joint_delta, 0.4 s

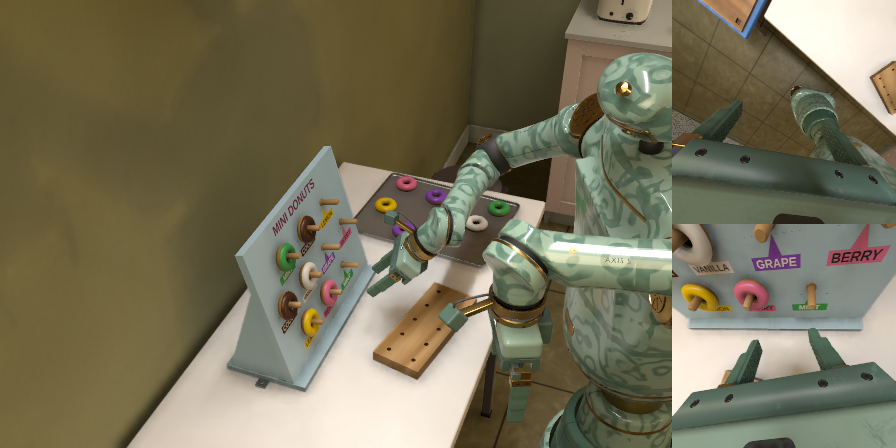R joints 46 44 -67 118 41 -100 109, 506 -215 104, 67 -13 -73, -19 -98 1, 66. L joints 11 133 6 113 164 -98 51, 359 386 434, 0 0 -100, 0 -100 0, 110. Torso joints 326. Base. Camera 567 1164 1279, 1 -80 -60, -100 1 -4

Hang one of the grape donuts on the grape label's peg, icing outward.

R547565522488720537334500 B500500500
